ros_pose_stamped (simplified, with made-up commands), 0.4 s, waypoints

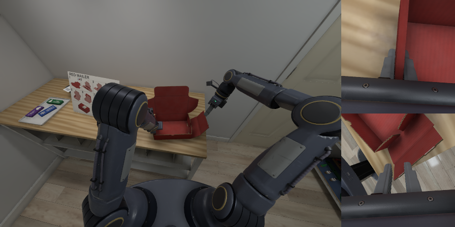R 484 -213 177, -14 36 -92, 74 -58 -34, 20. L 490 103 22, 48 2 -88, 4 -100 0, 9. Base. Head 0 49. Camera 47 -2 668, 66 0 -75, 0 -100 0
right_pose: {position: {x: 0.4842, y: -0.2132, z: 0.1766}, orientation: {x: -0.890, y: -0.411, z: -0.012, w: 0.198}}
right_gripper: {position: 0.0197}
left_pose: {position: {x: 0.4899, y: 0.1035, z: 0.0215}, orientation: {x: -0.968, y: -0.018, z: -0.249, w: 0.005}}
left_gripper: {position: 0.0092}
base: {forward: 0.0000, left: 0.0000, turn_left: 0.000}
head: {pan: -0.002, tilt: 0.849}

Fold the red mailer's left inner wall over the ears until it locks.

right_pose: {position: {x: 0.4897, y: -0.2464, z: 0.1706}, orientation: {x: -0.922, y: -0.280, z: -0.005, w: 0.268}}
right_gripper: {position: 0.0153}
left_pose: {position: {x: 0.4911, y: 0.1037, z: 0.0038}, orientation: {x: -0.967, y: -0.017, z: -0.255, w: 0.006}}
left_gripper: {position: 0.0078}
base: {forward: 0.0000, left: -0.0003, turn_left: 0.000}
